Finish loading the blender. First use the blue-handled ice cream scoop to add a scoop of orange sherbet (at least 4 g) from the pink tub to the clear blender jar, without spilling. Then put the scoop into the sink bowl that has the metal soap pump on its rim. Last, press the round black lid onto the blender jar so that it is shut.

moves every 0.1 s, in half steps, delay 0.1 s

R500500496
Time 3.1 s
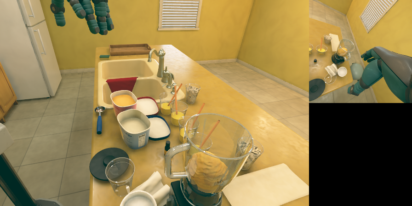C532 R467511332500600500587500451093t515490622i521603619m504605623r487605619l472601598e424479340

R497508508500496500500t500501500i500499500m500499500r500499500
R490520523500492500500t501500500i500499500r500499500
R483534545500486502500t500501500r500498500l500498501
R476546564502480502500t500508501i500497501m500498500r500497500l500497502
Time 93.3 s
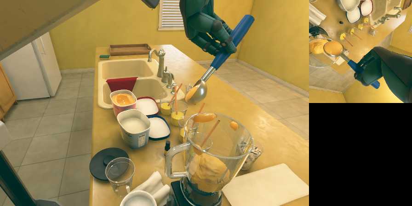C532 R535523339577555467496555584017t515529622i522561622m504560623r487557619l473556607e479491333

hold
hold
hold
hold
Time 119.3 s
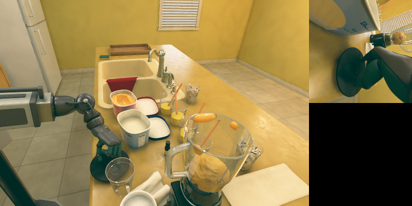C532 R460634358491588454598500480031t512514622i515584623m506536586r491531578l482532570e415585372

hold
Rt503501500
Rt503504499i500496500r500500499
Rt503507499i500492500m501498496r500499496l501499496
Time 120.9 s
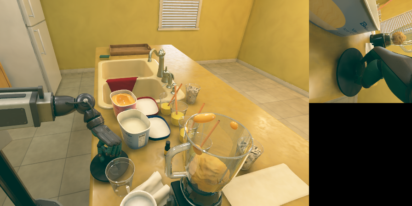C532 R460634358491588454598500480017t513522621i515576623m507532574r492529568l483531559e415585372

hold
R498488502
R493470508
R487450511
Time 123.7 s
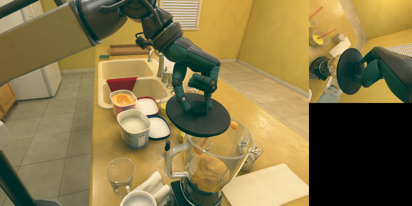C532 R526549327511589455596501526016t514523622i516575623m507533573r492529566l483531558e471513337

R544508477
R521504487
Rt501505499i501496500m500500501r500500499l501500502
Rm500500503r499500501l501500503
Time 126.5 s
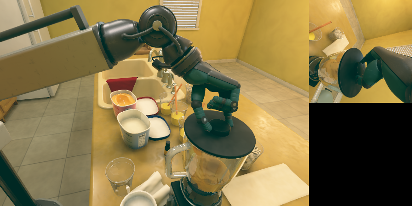C532 R534558323515586452596498527018t509523621i514578623m507533574r492529567l483531560e478522335

R503530492
hold
R505528490
R505528490
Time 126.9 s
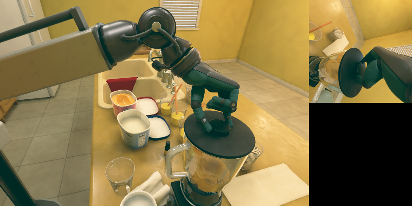C532 R534558323516586452596497527017t508523620i514579623m507533573r492529566l483531559e478523335

hold
hold
hold
hold
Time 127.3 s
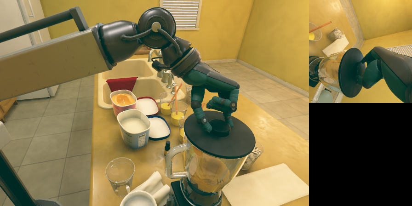C532 R534558323516586452596497527017t508523620i514578623m507533573r492529566l483531559e478523335

hold
hold
R505520490
R505514490
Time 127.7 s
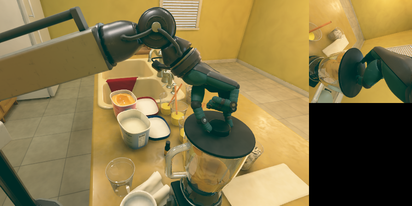C532 R534558323516586452596497527017t508523620i514578623m507533573r492529566l483531559e478523335

R503506490
R501498492
R501492492
R500486494t503508499r499500498l501500500
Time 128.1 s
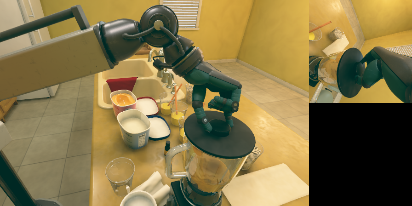C532 R535558323515586452596498527018t511522621i515577623m507533573r492529566l483531559e478522334

R498488496i500491499
Rt499508498
Rt498506498i500493499
Rt499503499i501496500m500500502r500500501l501500502
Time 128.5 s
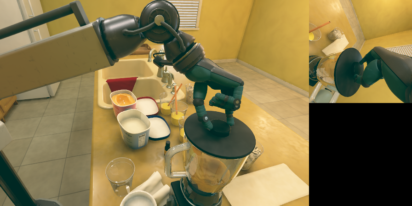C532 R535556322515587452596499527016t514523622i515576623m507533573r492529566l483531559e478520334

Rt503501500i501497500m500501503r500500502l501500503
Rt503502500i501495500
Rt503504500i501493499
Rt502505499i500492499r499500498l501500500
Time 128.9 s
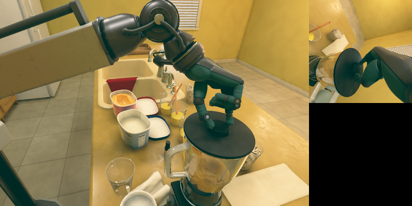C532 R535556322515587452596498527012t513527621i515574623m507533575r492529568l483531561e478520334

Rt502505499m500499499
Rm500499498r500500497l501500499
hold
Rr500500497
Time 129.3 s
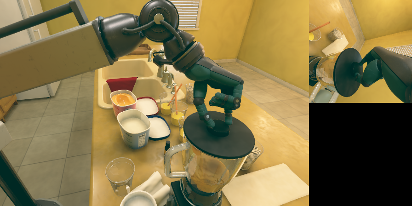C532 R535556322515587452596498527009t514528621i515571623m507533574r492529567l483530560e478520334

Rt502503500i501496500r499500499l500500501
Rt502495501i501503500m499501503r499500503l500500502
Rt501485501i500512500m499502507r499502509l500501508
Rt501480502i500515500m499501509l500501507
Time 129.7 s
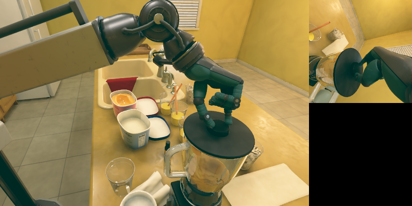C532 R535556322515587452596498527009t514528621i515571623m507533574r492529567l482530560e478520334

Rt501482501i500514500m500501507r500502506
Rt501492500i500506500m500501506r500501503l500501502
Rm500501503r500501503l500501502
Rm500501503r500500502l500501504
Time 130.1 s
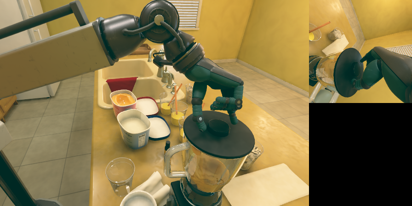C532 R535556322515587452596498527036t515509622i515586623m506534583r491531575l482531567e478520334

R498492498m500501502
R496478498m500502502
R484462497m500501501
R466448498
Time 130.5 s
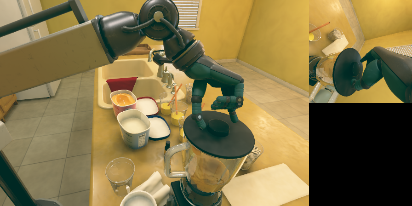C532 R534554322515587452596498527038t516508622i515587623m506536586r491531578l482532570e478518334

R444442500t499497500i500503500
R420446502
R406452504
R404456503t500497500i500503500
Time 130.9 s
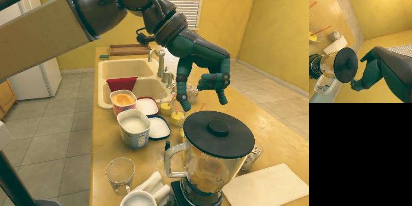C532 R523543323515587452596498527041t515507622i515588622m506536587r491531578l482532570e467509335

R416462502t500497500
R434470499i500503500
R458480497
R482492497
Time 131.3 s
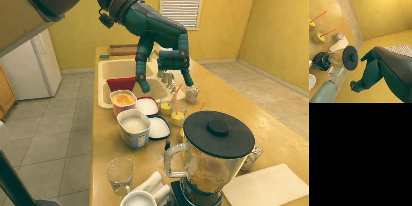C532 R505535324516587452596498528045t515503622i515591622m506536587r491531578l482532570e450503336

hold
R500500496
hold
hold
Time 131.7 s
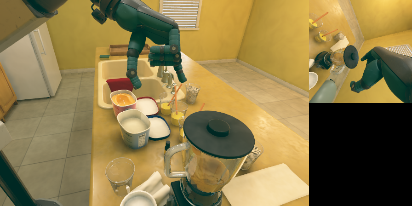C532 R502534324515587452596498527046t515503622i515592622m506536587r491531578l482532570e448502336

hold
hold
hold
hold
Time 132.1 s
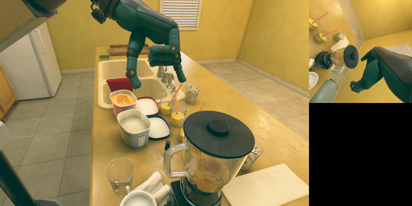C532 R502534324515587452596498527046t515503622i515592622m506536587r491531578l482532570e448502336

hold
hold
hold
hold
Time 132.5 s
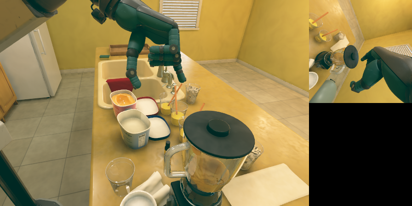C532 R502534324515587452596498527046t515503622i515592622m506536587r491531578l482532570e448502336

hold
hold
hold
hold
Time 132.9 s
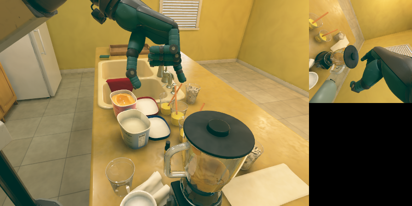C532 R502534324515587452596498527046t515503622i515592622m506536587r491531578l482532570e448502336

hold
hold
hold
hold
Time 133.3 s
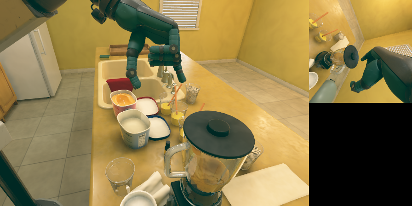C532 R502534324515587452596498527046t515503622i515592622m506536587r491531578l482532570e448502336

done
